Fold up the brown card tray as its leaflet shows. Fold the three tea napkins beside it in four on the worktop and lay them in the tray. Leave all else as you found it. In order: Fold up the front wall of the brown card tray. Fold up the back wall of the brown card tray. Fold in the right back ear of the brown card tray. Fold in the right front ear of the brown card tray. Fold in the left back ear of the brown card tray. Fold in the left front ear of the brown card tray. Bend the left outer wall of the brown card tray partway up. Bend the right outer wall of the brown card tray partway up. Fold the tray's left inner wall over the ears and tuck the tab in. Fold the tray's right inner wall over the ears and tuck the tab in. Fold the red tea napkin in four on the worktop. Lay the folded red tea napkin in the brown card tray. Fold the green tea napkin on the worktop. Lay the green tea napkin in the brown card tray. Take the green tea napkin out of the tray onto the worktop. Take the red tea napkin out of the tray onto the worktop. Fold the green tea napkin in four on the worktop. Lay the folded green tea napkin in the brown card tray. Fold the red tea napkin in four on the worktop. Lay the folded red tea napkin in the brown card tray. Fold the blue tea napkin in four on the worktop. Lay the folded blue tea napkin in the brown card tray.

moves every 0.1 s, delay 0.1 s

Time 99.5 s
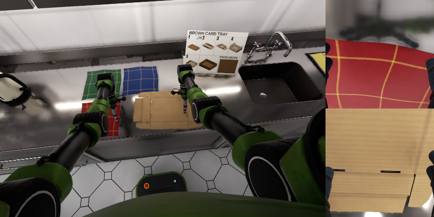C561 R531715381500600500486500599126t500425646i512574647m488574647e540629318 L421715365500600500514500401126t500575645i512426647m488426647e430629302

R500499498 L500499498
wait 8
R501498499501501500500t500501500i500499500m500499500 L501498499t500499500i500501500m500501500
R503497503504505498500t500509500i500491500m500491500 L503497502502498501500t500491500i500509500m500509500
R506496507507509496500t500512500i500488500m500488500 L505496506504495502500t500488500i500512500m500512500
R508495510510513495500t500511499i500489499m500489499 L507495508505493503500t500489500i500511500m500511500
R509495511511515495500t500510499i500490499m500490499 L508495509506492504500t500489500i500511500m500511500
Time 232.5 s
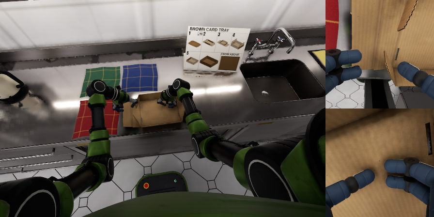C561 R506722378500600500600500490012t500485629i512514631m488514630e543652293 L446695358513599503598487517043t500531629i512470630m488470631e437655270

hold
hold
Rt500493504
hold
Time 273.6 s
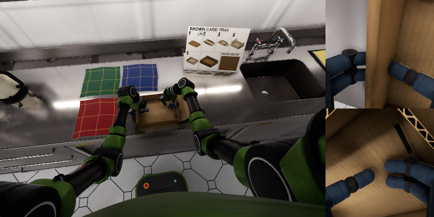C561 R507721378486598488593509466013t500485630i512514631m488514630e545651295 L457719362476597497596524513013t500518628i512488629m488488628e445653276

hold
hold
L501499500
hold
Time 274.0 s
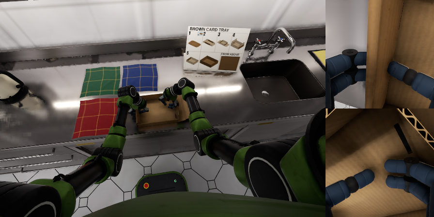C561 R507721378486598488593509466012t500485630i512514631m488514630e545651295 L457719362476597497596524513012t500517628i512488629m488488628e445653276

hold
hold
Li500509495m500509496
Lt500490495i500510494m500509495
L500499500t500489495i500511494m500510495
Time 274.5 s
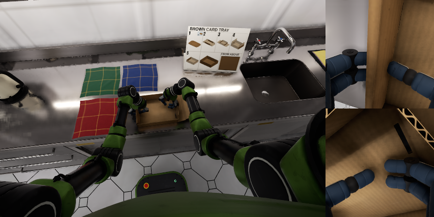C561 R507721378486598488593509466012t500485630i512514631m488514630e545651295 L457719362476597497596524513011t500517628i512489628m488489628e445653276

hold
L499499500
hold
Lt500489495i500510495m500510496
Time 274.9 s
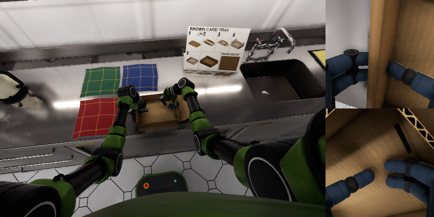C561 R507721378486598488593509466012t500485630i512514631m488514630e545651295 L457719362476597497596524513008t500516628i512490628m488490628e445653276

L499499499
hold
Lt500489494i500510495m500510495
L499499500
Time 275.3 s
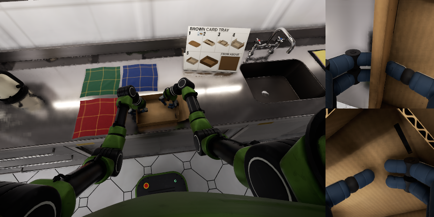C561 R507721378486598488593509466012t500485630i512514631m488514630e545651295 L456719362476597497596524513005t500514629i512492627m488492628e445653276

hold
hold
Ri500503503
hold
hold
Ri500504504 L500500499
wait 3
L499500499500500501500
L499500499500500503500
L499500499500500505500
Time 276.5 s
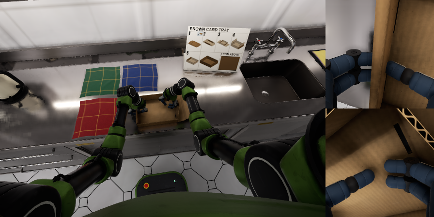C561 R506721378486598488593509466012t500485630i512514630m488514630e545651295 L456719362476597497596524513005t500514629i512493628m488493628e445653276

L499501499499500506500
L499501499499500506500
L499502499499500506500
L499502499499500505500
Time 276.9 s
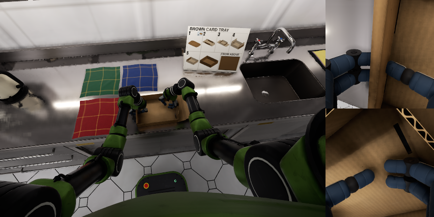C561 R506721377486598488593509466012t500485630i512514630m488514630e545651295 L455719362471596496595529513005t500514629i512493628m488492628e446653276

L499503499499500505500
hold
L499504499500500503500
hold
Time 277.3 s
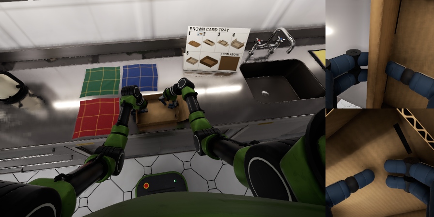C561 R506721378486598488593509466012t500485630i512514630m488514630e544651295 L455719362466594495593534513005t500514628i512492628m488492628e446652277

L499504499500500502500
hold
Ri500505505
R500505497
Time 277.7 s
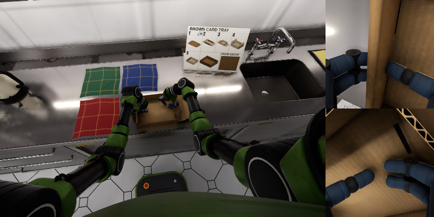C561 R506721378486598488593509466012t500485630i512514630m488514630e544651295 L455719362465594496593535513005t500514628i512492628m488492628e447652277

hold
hold
L500500500500500500500
hold
hold
hold
L500500500500500500500
hold
hold
Ri500506505
L500500500500500500500
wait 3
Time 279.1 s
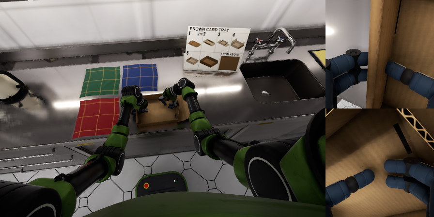C561 R507721378485598488593510466012t500485630i512514630m488514630e545651295 L456719362466594496593535513005t500514628i512492628m488492628e447652277

hold
Lt500494498i500506497m500506498
Lt500499500i500501500m500501500
Lt500501500i500499500m500499500
Lt500503499i500498499m500498499
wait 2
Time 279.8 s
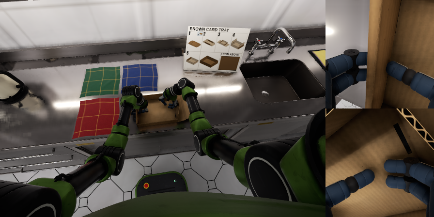C561 R507721378485598488593510466012t500485630i512514630m488514630e545651295 L456719362466594496593535513010t500517628i512490629m488490629e447652277

L500501499
Ri500507505 L500503498500500501500
L500504498
hold
hold
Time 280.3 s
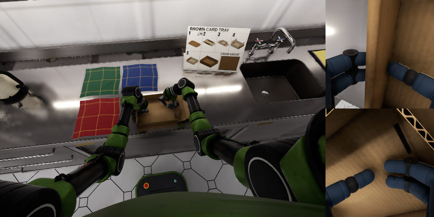C561 R507721377485598488593510466012t500485630i512514630m488514630e545651294 L456720362465594495593535513011t500518628i512489628m488489628e447652277

L501500500
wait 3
Lt500499500
Lt500498500
hold
hold
Lt500498500
Li500500501
L500497499500500498500
L500493499500500495500
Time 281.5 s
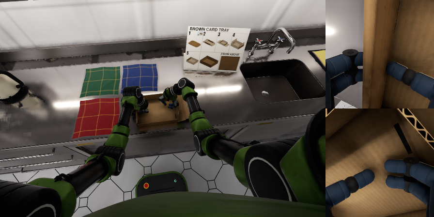C561 R507721377485598488593510466012t500485630i512514631m488514630e545651294 L456720362465593495593536513010t500516628i512489628m488489628e447652277

L500490499501500492500
L500487500501500489500i500501499
L500485499502500487500
L499482500502499485500
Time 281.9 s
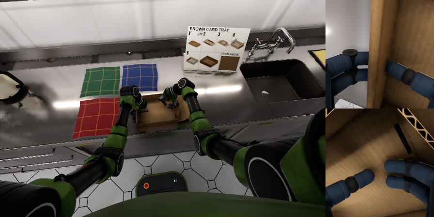C561 R506721377485598488593510466012t500485630i512514630m488514630e545651294 L456718362471596496595529513010t500515628i512489629m488489628e446653276

L499481499502500485500t500499500
L499480499502500486500
L500480499501500488500
L500481500501500490500
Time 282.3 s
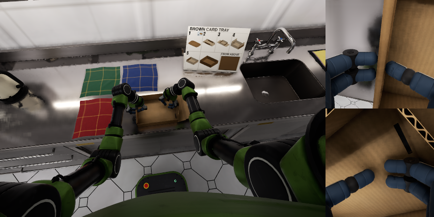C561 R507721377485598488593510466012t500485630i512514630m488514630e545651294 L456712362487599498598514514009t500515628i512489628m488489628e443653274

L499486500501500493500t500499499
Lt500501500i500497501m500497501
L500496499t500502501i500496502m500496502
Li500496502m500496502
